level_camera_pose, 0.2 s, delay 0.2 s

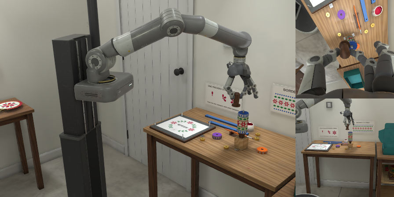R 447 550 1598, -1 100 0, 96 1 27, 25, tips 0 -25 175, 30 95 176, 0 23 177, -30 95 177. Base. Camera 853, -1 33 94, 100 3 0
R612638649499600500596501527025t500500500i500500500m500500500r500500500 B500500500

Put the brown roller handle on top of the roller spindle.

R621639648500600500592500540010t500522491m500465484
